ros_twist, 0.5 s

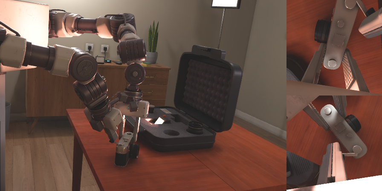R 563 -63 809, 12 55 -83, 98 -21 0, 0. L 585 -8 792, 4 -15 -99, -98 -20 -1, 35. Camera 940 -854 1176, -34 91 -24, 92 37 11

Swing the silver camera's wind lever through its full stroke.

right_twist: {linear: {x: 0.041, y: 0.052, z: 0.013}, angular: {x: 0.09, y: -0.03, z: 0.00}}
right_gripper: {position: 0.000}
left_twist: {linear: {x: 0.000, y: 0.000, z: 0.000}, angular: {x: 0.00, y: 0.00, z: 0.00}}
left_gripper: {position: 0.000}
